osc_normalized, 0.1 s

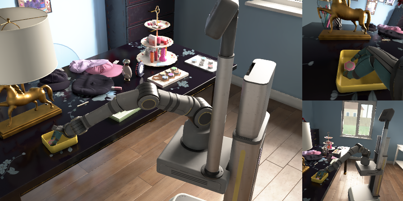R 642 287 24, 48 39 -78, 63 -78 0, 24, tips 13 14 105, 13 64 105, 5 36 60. Base. Camera -301 1211 988, 38 -77 -52, -90 -44 0

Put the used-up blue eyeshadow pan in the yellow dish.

[0.003, 0.001, 0.060, 0.000, 0.000, 0.000, 0.39, 0.000, 0.000, 0.000, 0.000, 0.000, 0.000, 0.000, 0.000, 0.000, 0.000, 0.000, 0.000]
